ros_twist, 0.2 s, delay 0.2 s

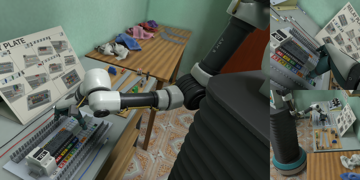R 478 -330 846, -1 -3 -100, 81 -58 1, 69, tips 15 -12 123, 15 103 125, 6 43 72, -10 40 63, -22 39 55. Base. Camera 455 145 1322, -34 -75 -57, -94 34 11

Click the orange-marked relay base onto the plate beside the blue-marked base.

twist: {linear: {x: -0.115, y: -0.227, z: 0.001}, angular: {x: 0.01, y: -0.01, z: 0.80}}
gripper: {position: 0.072}
thumb: {thumb_x: 0.000, thumb_y: 0.000, thumb_z: 0.000}
index: {index_x: 0.000, index_y: 0.000, index_z: 0.000}
middle: {middle_x: 0.000, middle_y: 0.000, middle_z: 0.005}
ring: {ring_x: 0.000, ring_y: 0.000, ring_z: 0.000}
little: {little_x: 0.004, little_y: 0.000, little_z: 0.005}
cmd_vel: {linear: {x: 0.000, y: 0.000}, angular: {z: 0.00}}
